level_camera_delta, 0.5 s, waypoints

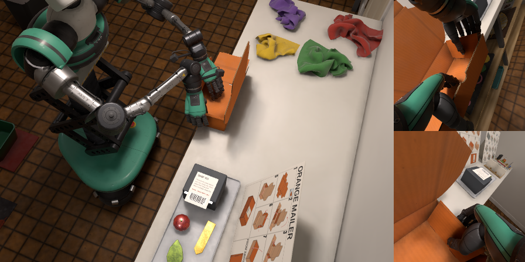R 30 1227 836, 18 98 11, 1 11 -99, 28, tips 22 18 125, 24 64 125, 4 59 123, -13 58 122, -27 60 109. L 39 1254 1006, 2 100 7, -58 -4 81, 96, tips 15 8 122, 21 -106 124, 4 -106 125, -12 -107 122, -28 -104 102. Base. Camera 2073, 0 84 54, 100 0 0

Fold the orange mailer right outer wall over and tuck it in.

R508463478501501491503t493504500i497503501m500509502r500511500l500510500 L498517503505500506488t500499500i500500500m501510504l500500500 B500500500
